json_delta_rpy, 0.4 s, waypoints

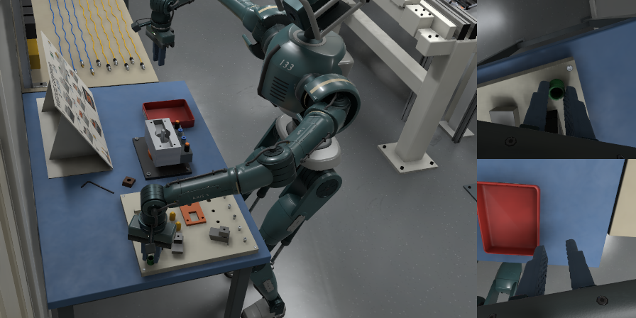R 392 -341 164, 1 0 -100, 29 -96 0, 24. L 584 382 26, 0 0 -100, 87 -50 0, 19. Base. Camera 821 1250 1155, -34 -68 -65, -93 34 13

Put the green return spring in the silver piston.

{"right": {"position": {"x": 0.2, "y": 0.0, "z": -0.3}}, "left": {"position": {"x": -1.1, "y": -4.4, "z": 34.3}, "rotation": {"roll": 0.0, "pitch": 0.0, "yaw": -0.5}, "grip": 0.00}, "base": {"forward": -0.1, "left": 0.0, "turn_left": 0.0}}
